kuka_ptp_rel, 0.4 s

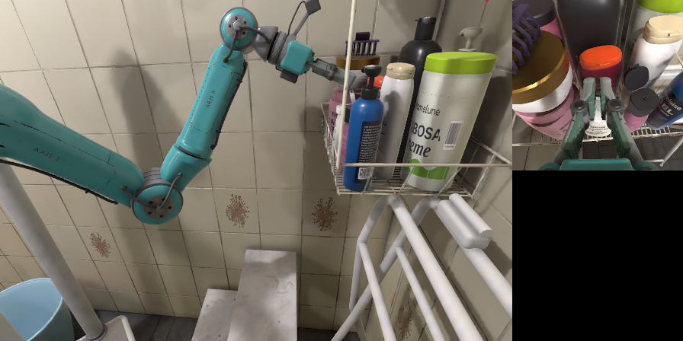R joints 14 36 114 -31 -88 -164, 958 -287 1145, 61 -68 -41, -74 -67 2, 4. Camera 470 -626 1259, 51 71 -49, 79 -61 -6

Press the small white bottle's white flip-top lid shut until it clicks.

PTP_REL {A1 1.35, A2 3.01, A3 -3.67, A4 2.28, A5 -3.97, A6 1.20}
GRIP(0.8)
